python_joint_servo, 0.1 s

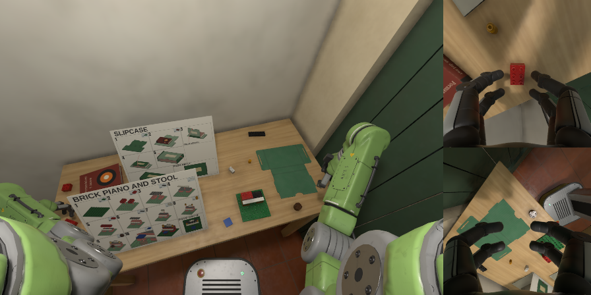R joints 30 -20 68 64 122 146 -59, 419 -392 200, 1 0 -100, -87 49 0, 40, tips 18 -28 131, 18 28 130, -18 28 130, -18 -28 131. L joints 64 20 23 45 34 -107 -47, 303 646 58, 0 -1 -100, -96 29 0, 45, tips 18 30 147, 18 -30 146, -18 -30 146, -18 31 147. Torso joints 827. Base. Head 0 55. Camera 103 1 864, 57 0 -82, 0 -100 0
right.servo_j([0.524, -0.343, 1.189, 1.109, 2.126, 2.545, -1.028])
right.gripper.move(0.040)
right.move_thumb(0.018, -0.028, 0.131)
right.move_index(0.018, 0.028, 0.130)
right.move_middle(-0.018, 0.028, 0.130)
right.move_ring(-0.018, -0.028, 0.131)
left.servo_j([1.111, 0.344, 0.408, 0.782, 0.597, -1.869, -0.814])
left.gripper.move(0.045)
left.move_thumb(0.018, 0.030, 0.147)
left.move_index(0.018, -0.030, 0.146)
left.move_middle(-0.018, -0.030, 0.146)
left.move_ring(-0.018, 0.031, 0.147)
torso.move(0.827)
base.move(0.000, 0.000, 0.000)
head.move(0.000, 0.961)

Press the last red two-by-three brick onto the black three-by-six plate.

left.servo_j([1.112, 0.360, 0.355, 0.763, 0.558, -1.779, -0.866])
left.move_index(0.018, -0.031, 0.146)
head.move(0.002, 0.960)
